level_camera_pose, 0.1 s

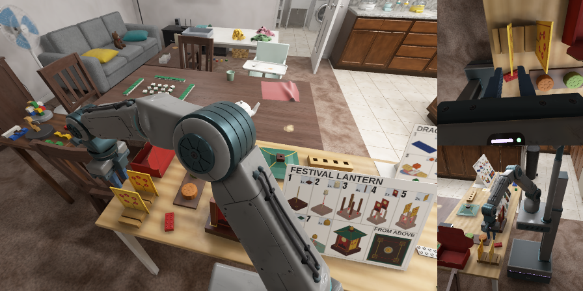R -306 503 366, 0 100 -2, 22 2 98, 24. Base. Camera 725, 0 69 72, 100 0 0
R423626342500600498522502598024 B500500500

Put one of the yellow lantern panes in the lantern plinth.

R422629342500600498522502598024
